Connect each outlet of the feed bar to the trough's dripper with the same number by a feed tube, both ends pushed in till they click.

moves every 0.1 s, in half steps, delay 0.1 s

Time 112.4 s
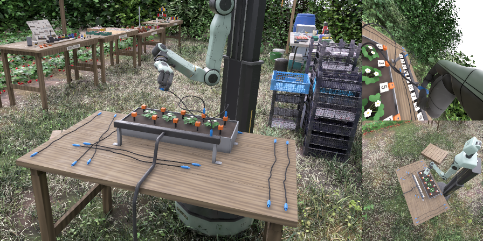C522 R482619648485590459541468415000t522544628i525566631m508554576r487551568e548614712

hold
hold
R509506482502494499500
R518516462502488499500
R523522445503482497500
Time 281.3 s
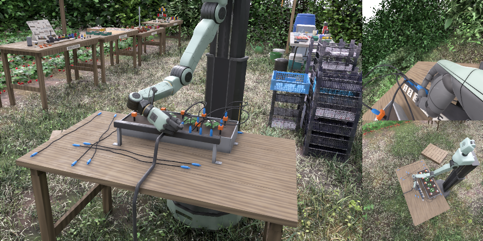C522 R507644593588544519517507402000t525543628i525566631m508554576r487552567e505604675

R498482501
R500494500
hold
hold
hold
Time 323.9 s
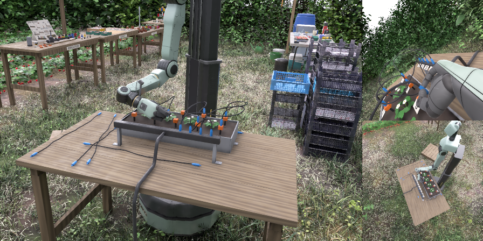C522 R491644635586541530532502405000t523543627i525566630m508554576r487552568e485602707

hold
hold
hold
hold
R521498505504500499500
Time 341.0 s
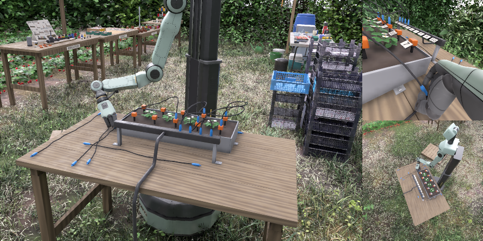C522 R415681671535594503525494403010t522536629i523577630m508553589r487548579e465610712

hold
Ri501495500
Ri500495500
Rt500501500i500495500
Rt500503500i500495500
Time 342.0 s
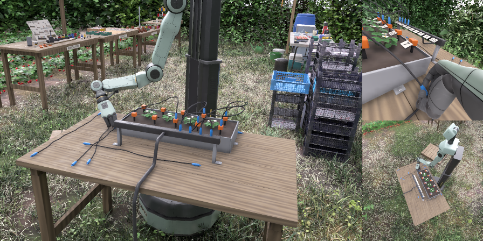C522 R415681671535594503525494403000t522541628i525567630m508552587r487548577e465610712

Rt501507498i501494498m500500496r500500497
Rm500500496r500500497
Rm500500496r500501497
R500498500t501508497i502491496m500500496r500501497
R497488499t502516492i503485491m500501497
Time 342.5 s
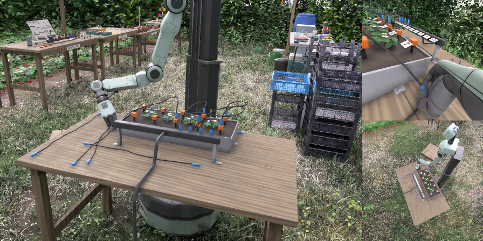C522 R415681671535594503525494403000t522542628i525567630m508552581r487549572e465610712

R497478499t503522488i504479486m500501498r500501498
R497468499m500501498r500501498
R497458499500502500500t504523488i504478486m500501498r500501498
R504452494499506498500r500501498
R514448486499510496500r500501499
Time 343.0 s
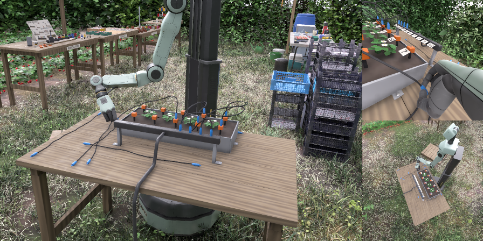C522 R415673670535594502523494403000t521543627i525566630m508554576r487550568e466610712

R527442474499512492500
R541438460500514487500
R551436446498514484500
R561438438498512482500
R566440434498510482500
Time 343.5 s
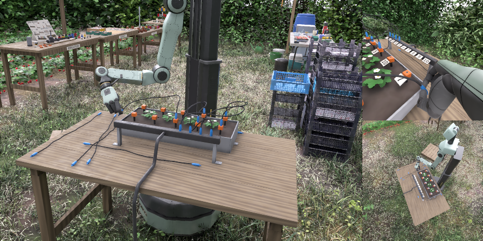C522 R425656659544590497511492401000t521543628i525566630m508554576r487551568e475612712

R567442432498508482500
R568444429499506479500
R568448429499502479500
R570452427500492481500
R570458422500482481500
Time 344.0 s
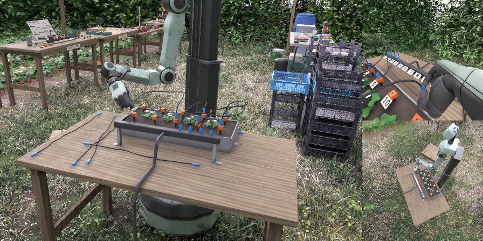C522 R443641642556582495505491401000t521543628i525566630m508554576r487551568e482613711

R571468420502476480500
R573476417504472482500
R571486413507470483500
R569494412507470483500
R566500415509470484500t506522488i505478485
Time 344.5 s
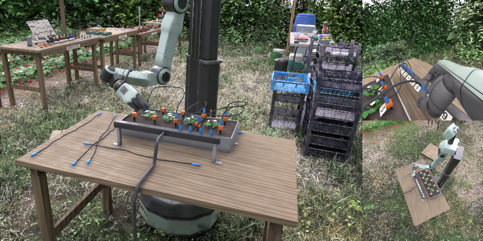C522 R465633619569571517530493405000t521543628i525566630m508554576r487551568e475611699

R561504419512470485500
R553508426511472488500
R544512438509478490500
R538514446510480492500
R529518456509482495500
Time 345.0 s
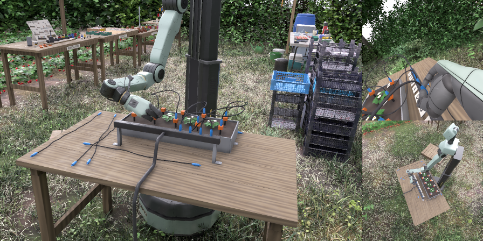C522 R480634601569559543554498416000t521543628i525566630m508554576r487551568e467601676

R523520464507486495500
R520522472507488495500
R514526480506490498500
R510530486506492500500
R506520492
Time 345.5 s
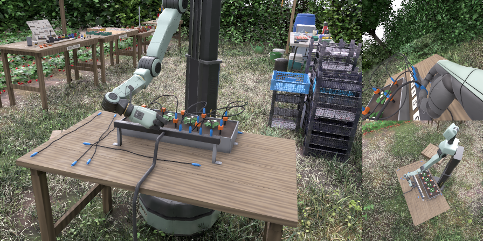C522 R486640593565551556565502424000t521543628i525566630m508554576r487551568e463589657

hold
R500502500498500501500
hold
hold
hold
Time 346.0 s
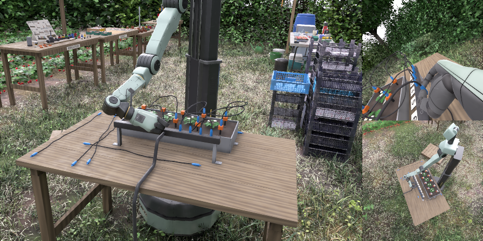C522 R486642592564551557566502425000t521543628i525566630m508554576r487551568e462585653

R514498510503502503500
R529498524504504505500
R537506532504504505500
R536512530505504502500
R523514517504502501500t507523488
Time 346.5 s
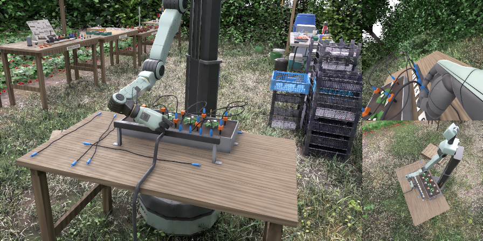C522 R493643597564552557563507423000t521543628i525566630m508554576r487551568e468594661

R506512504
R500506500
R500502500
hold
hold
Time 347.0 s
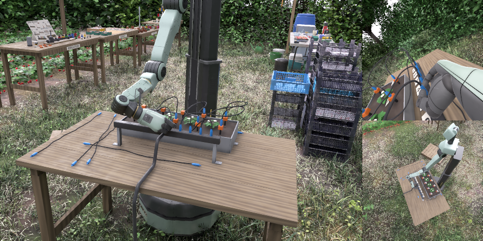C522 R494645599564551557563508423000t523543628i525566630m508554576r487551568e470596664

R499506498
R499510498
R500510500
R499510503
R499508503
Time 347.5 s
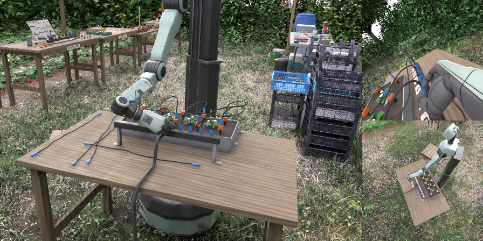C522 R494646598564551557563508423000t523543628i525566630m508554576r487551568e470595663

hold
hold
hold
R499510503i505477484
R499514503
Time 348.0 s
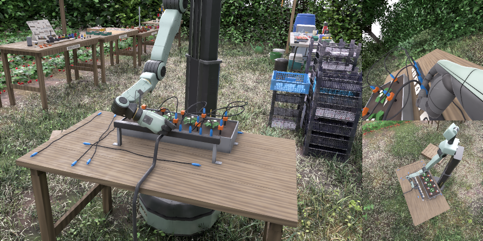C522 R494647598564552557563507423000t523543628i525566630m508554576r487551568e469595663

R499516503
R498518505
R498520505t502524486
R498522505
R496524506503502501500
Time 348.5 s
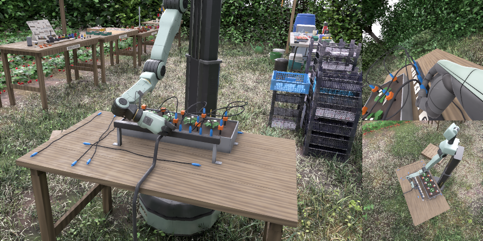C522 R494648598564552557563507423000t524543627i525566630m508554576r487551568e469594662

R496522506
hold
hold
R497514503
R499508503
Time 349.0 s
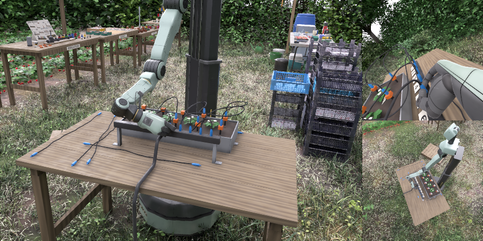C522 R494649598564552557563507423000t523544627i525567630m508554576r487551568e469594662

R500500500
R502494499
R502494499
hold
hold
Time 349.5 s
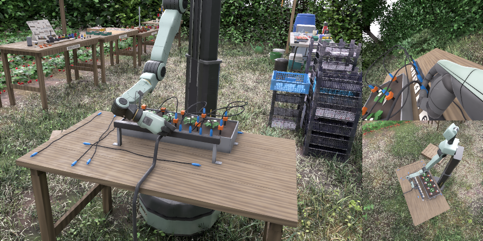C522 R494648598564552557562508422000t521544627i525567630m508554576r487551568e470596663

R502504499
R502510499
R503514501
R505518502
R502518499
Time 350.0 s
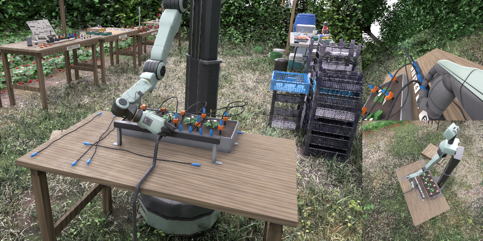C522 R494649598564552557563507422000t522543627i525566630m508554576r487551568e469595662

R497518497
hold
R499514498
R500510500
R500504500t502518491i503482489
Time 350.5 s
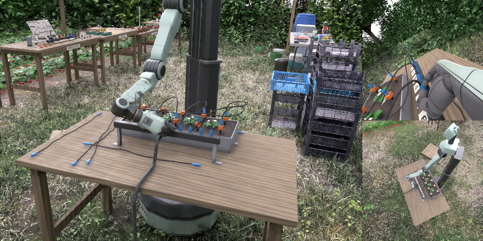C522 R494649598564552557563507423000t523543627i525566630m508554576r487551568e469594662

R502502499t501506498i501493497
R502502499t501500500i500499500
Rt501500500i500501500
Rt500500499
R500502500t500500499i500501499
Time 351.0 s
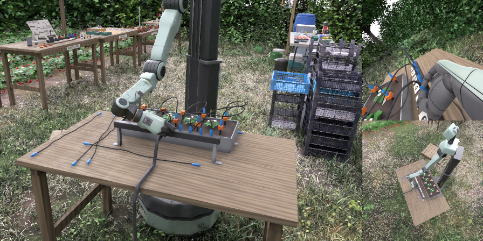C522 R494649598564552557563508422001t523541628i525567631m508554576r487551568e469595662

R497500497t500498499i499502499
R488498491t500493501i498509499m500499504r500499503
R479494484t500497501i499505500m500499506r500498506
R472488476t500496501i499505501m500500507r500499506
R469480471t500499501m500500507r500499506
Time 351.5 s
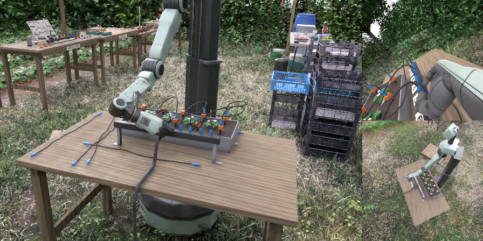C522 R492648596564551557563508422009t522535628i524575630m508553580r487550571e467592659

R467472471m500499506r500499505
R470470475t500501500m500499505r500499504
R484480484r500500503
Rt500501500r500500502
hold
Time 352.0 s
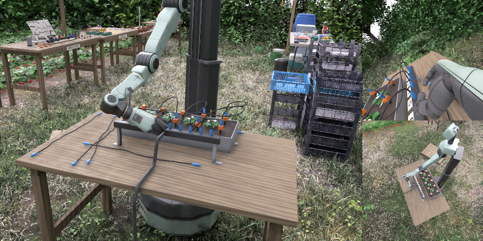C522 R484642589564551557563508422010t522535628i523577631m508552589r487549579e461583651

hold
R486486509499504498500
R471472519499510496500
R461470528497516497500
R456472537497522497500
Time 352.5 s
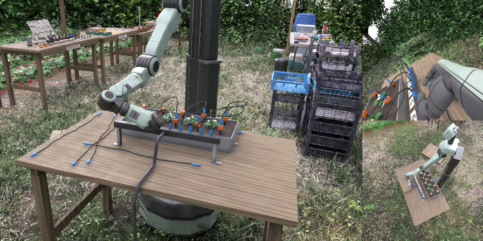C522 R480638591568551553559506419009t522536628i523577631m508552589r487549580e461587656

R448474546499526496500
R440476551497528497500
R432478554496530499500
R424478561494534502500
R415476570493540505500
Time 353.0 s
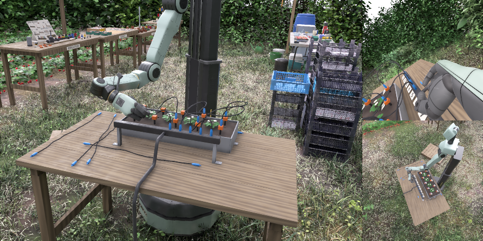C522 R464631603579553530534502406009t522536628i523577631m508552589r487548580e461600677

R406476577493542509500
R401476579493542511500
R401478579493542511500
R403480581495540510500
R407480584495538510500
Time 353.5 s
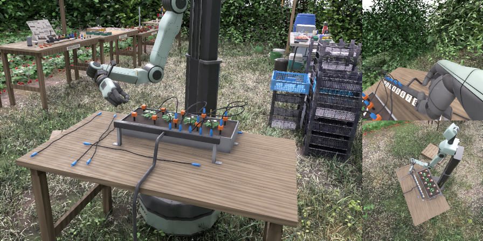C522 R438624623578562493494496400009t522536628i523577631m508552589r487548580e464608698

R407480586496538512500
R408482588498538513500
R409482589500538513500
R411482591500536513500
R414484594502536512500
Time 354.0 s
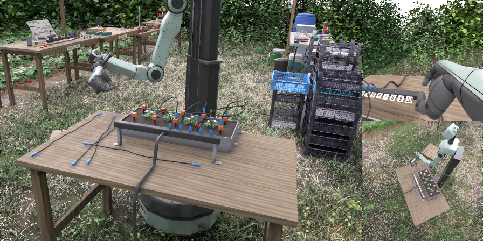C522 R411619646562569464458490410009t522536628i523577631m508552589r487548580e466610710

R417484595502536512500
R417484595504534511500
R418486597505534509500
R420486598505534509500
R421484600506532511500
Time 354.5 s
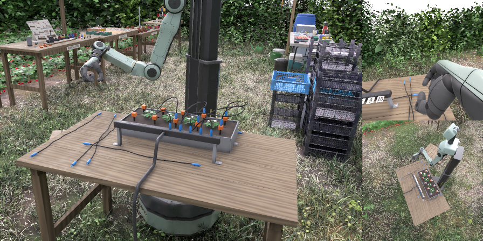C522 R389615669542575449434487426009t522536628i523577631m508552589r487548580e463609718

R423486601508532510500
R424486603509532507500
R426488602511530507500
R426488604511530507500
R426488604511530507500
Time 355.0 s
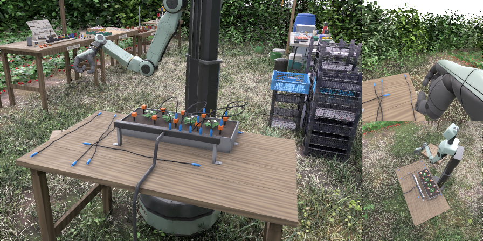C522 R365611699518582445415485450009t522536628i523577631m508552589r487548580e455606727

R428490604513530506500
R429490606514530504500
R427492606516530503500
R427496606518528502500
R429498606519528500500
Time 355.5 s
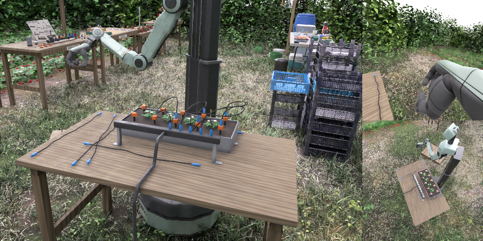C522 R344609728501588452405486473009t522536628i523577631m508552589r487548580e445600736

R429500606521528499500
R429506606522526501500
R431512605523526500500
R434518602525526498500
R437528598525524498500
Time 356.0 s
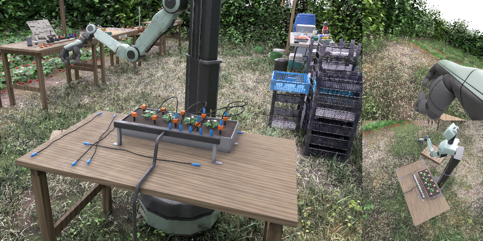C522 R325611758493595470401491495009t522536628i523577631m508552589r487548580e433589745

R443536592527522497500
R452542581526522495500
R460542567522518496500
R467538556520512497500
R470534549518508498500
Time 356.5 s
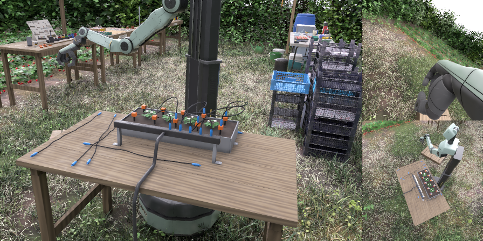C522 R311622781494599491401495512009t522536628i523577631m508552589r487549580e423578750

R473530543515504499500
R482522532511502500500
R493510515
hold
hold
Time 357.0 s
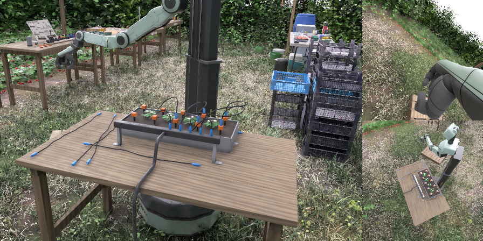C522 R306628790495600500401495514009t522536628i523577631m508552589r487548580e417569753

hold
hold
hold
R500500500
R500500500
hold
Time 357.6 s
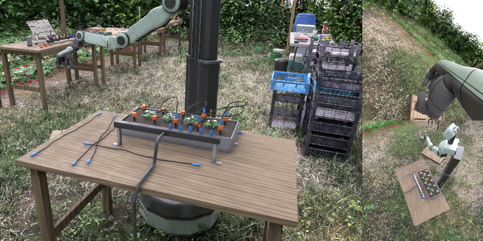C522 R306628790495600500401495514009t522536628i523577631m508552589r487548580e418570753

hold
hold
B500500504
B500500510
B500500516
B500500522
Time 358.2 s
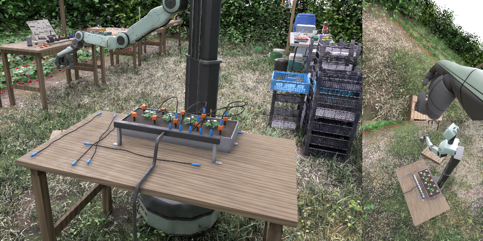C522 R306628787495600500401495513009t522536628i523577631m508552589r487548580e417570752

R499500496 B500500527
B500500532
B500500536
B499500541
B499500545
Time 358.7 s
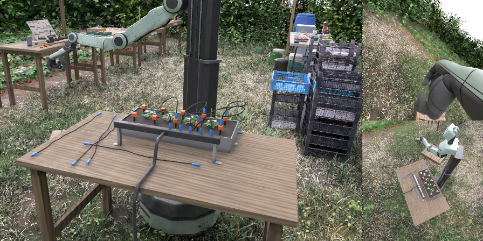C522 R300628764495600499400495502009t522536628i523577631m508552589r487548580e414569741

B499500550
R501500497 B500500553
B500500556
B499500558
B499500561
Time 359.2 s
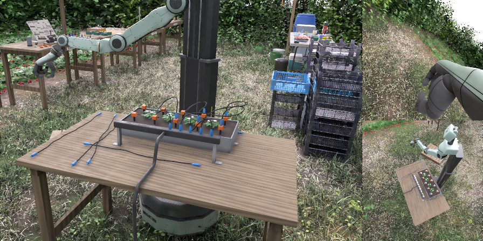C522 R296628726495600498401495484009t522536628i523577631m508552589r487549580e413570722

R502498499 B499500565
B499500566
B499500567
B499500568
B499500568
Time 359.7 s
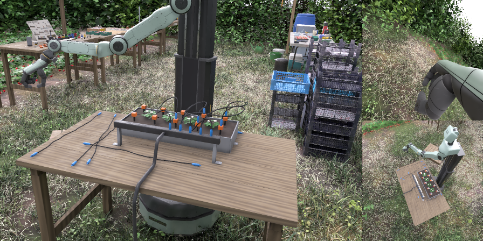C522 R304628668496600497409495458009t522536628i523577631m508552589r487548580e418570698

B499501568
B499501568
B499501567
B499501565
B499501563
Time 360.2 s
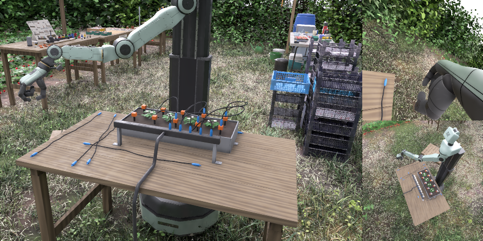C522 R327628615496600496423495436009t522536628i523577631m508552589r487549580e428570674

B499501561
B499501559
B499501555
B499501552
R499500503 B499501548
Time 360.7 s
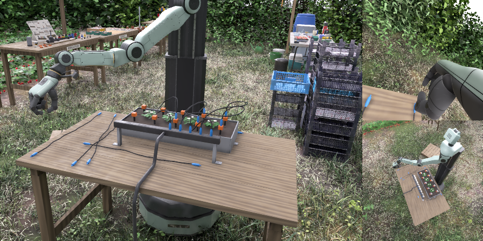C522 R357628576497600496440495420009t522536628i523577631m508552589r487548580e443570656

B499501544
B500501539
B500501535
B499501530
R498498501 B499501525
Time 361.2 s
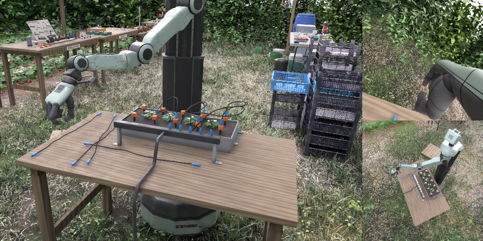C522 R384628552498600495454495411009t522536628i523577631m508552589r487548580e455570646

B500501520
B500501514
R498502501 B499501508
hold
B495501501
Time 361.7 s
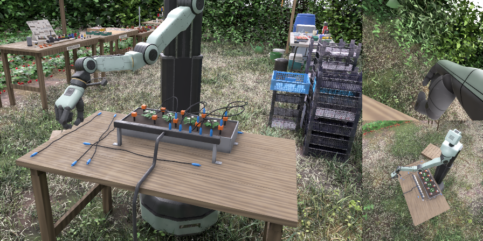C522 R396628544498600495461495408009t522536628i523577631m508552589r487548580e460569642

B486501501
R499498504 B476501504
B467500510
B459500513
B453499513
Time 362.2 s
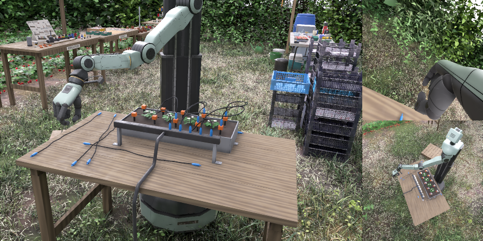C522 R390628557498600495459495409009t522536628i523577631m508552589r487549580e456569653

B448499513
B444498512
B442498510
B442498508
B444498506
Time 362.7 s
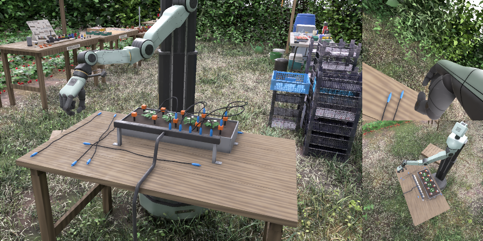C522 R387628581498600495460495409009t522536628i523577631m508552589r487548580e452570681

B447497505
B452497504
B458498501
B466498498
B475498498
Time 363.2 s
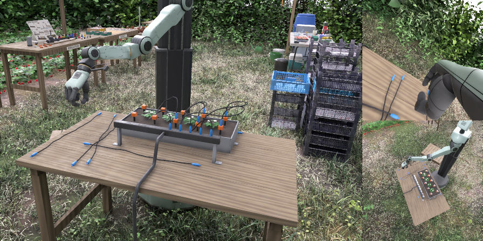C522 R383628611498600495461495408009t522536628i523577631m508552589r487548580e447570708

B484498498
hold
hold
hold
hold
